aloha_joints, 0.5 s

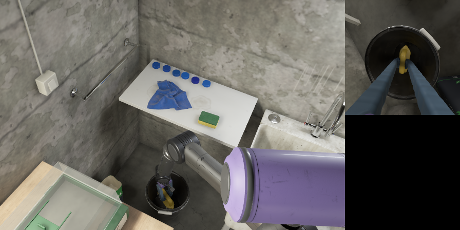R joints -15 102 66 -61 12 59, 751 111 180, 15 -15 -98, -25 95 -18, 25. Torso joints 136. Camera -161 525 2115, 61 -27 -75, -32 -94 7
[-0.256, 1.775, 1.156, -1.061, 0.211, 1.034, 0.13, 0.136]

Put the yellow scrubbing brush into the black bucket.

[-0.256, 1.768, 1.168, -1.082, 0.209, 1.056, 0.08, 0.087]
